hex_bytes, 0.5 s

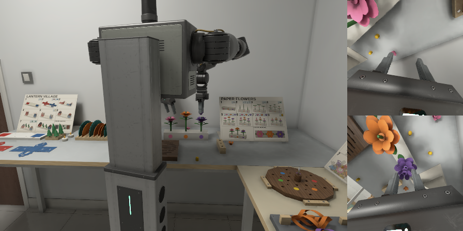R 175 285 1270, 0 100 0, 37 0 93, 34. L -21 321 1416, 25 94 22, -66 0 75, 62. Base. Camera 474, 0 24 97, 100 1 0

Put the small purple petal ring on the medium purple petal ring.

7EC81B918800800800B688008008008008008006F3800800800
